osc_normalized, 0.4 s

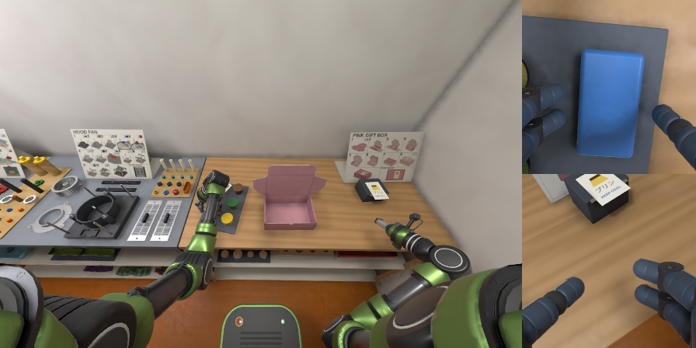R 425 -508 192, 67 -32 -67, -47 -88 -5, 40, tips 0 -29 145, 12 28 147, -12 28 146. L 565 262 43, -19 4 -98, 20 98 0, 71, tips 0 44 146, 12 -44 147, -12 -43 147. Base. Head 0 48. Camera 112 -1 838, 67 0 -74, 0 -100 0

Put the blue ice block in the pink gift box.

[0.000, 0.000, 0.000, 0.000, 0.000, 0.000, 0.37, 0.000, 0.000, 0.000, 0.000, 0.000, 0.000, 0.000, 0.000, 0.000, -0.002, -0.003, -0.056, 0.000, 0.000, 0.000, -0.12, 0.000, 0.000, 0.000, 0.000, 0.000, 0.000, 0.000, 0.000, 0.000, 0.000, 0.000, 0.000, 0.000, 0.000]
